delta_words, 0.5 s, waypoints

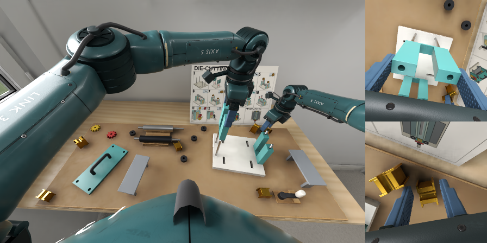R 419 498 462, -5 100 8, 86 0 51, 41. L 151 304 346, 0 100 0, 18 0 98, 92. Base. Camera 540, 0 71 71, 100 0 0

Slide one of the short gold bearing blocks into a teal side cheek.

R right 0 tipaway 0 close 3 L right 1 down 17 near 1 tipaway 0 close 10 B500500500
